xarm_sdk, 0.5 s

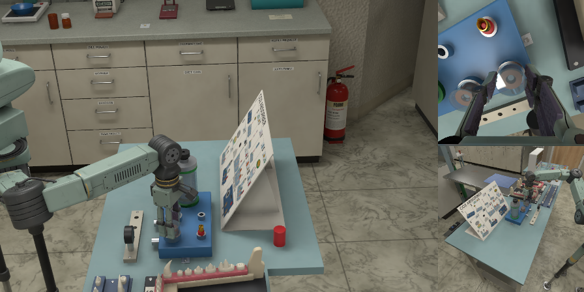R 675 139 84, 0 0 -100, 10 -100 0, 44. Base. Camera 1444 -910 1090, -43 75 -50, 87 49 -3
arm.set_servo_cartesian([675.3, 138.7, 84.4, -179.9, -0.1, 5.5])
arm.set_gripper_position(314)
base.move(0.0, 0.0, 0.0)

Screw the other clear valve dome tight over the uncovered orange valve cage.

arm.set_servo_cartesian([675.3, 138.5, 84.3, -179.9, -0.1, -59.6])
arm.set_gripper_position(293)
